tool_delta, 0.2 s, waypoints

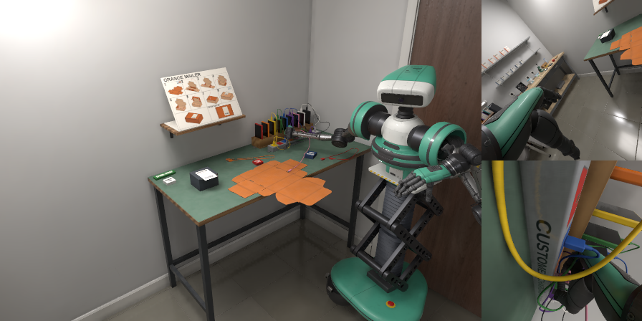R 355 865 2262, 73 41 54, -60 0 80, 4, tips 17 34 106, 18 61 108, 6 45 63, -10 43 56, -22 42 51. L 575 635 1036, -27 96 1, 96 27 -4, 96, tips 15 12 123, 21 -106 124, 4 -106 125, -13 -107 122, -28 -104 102. Base. Camera 1763, -2 42 91, 100 4 0

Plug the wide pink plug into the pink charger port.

R502500503500499500496t502512494i502488494m500500500r500500500l500500500 L501499500 B500500500
